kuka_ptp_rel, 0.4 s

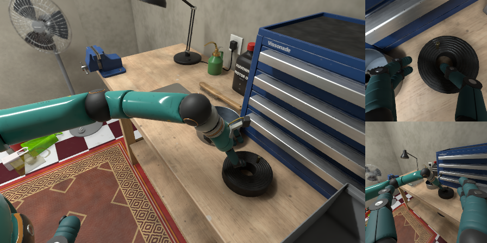R joints 29 68 66 142 -72 66 -67, 352 -249 329, 71 70 -7, 69 -72 -11, 126, tips 0 -75 146, 12 74 147, -12 74 147. L joints 109 26 -54 68 -129 79 -62, 705 -54 64, 58 -16 -80, -49 -85 -18, 56, tips 0 37 146, 12 -36 147, -12 -36 147. Torso joints 384. Camera 348 -318 530, 40 65 -64, 84 -54 -1

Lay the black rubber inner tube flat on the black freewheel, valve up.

L: PTP_REL {A1 -0.37, A2 -2.57, A3 -1.06, A4 -6.09, A5 -0.63, A6 -4.04, A7 -2.14}
L: GRIP(56.2)
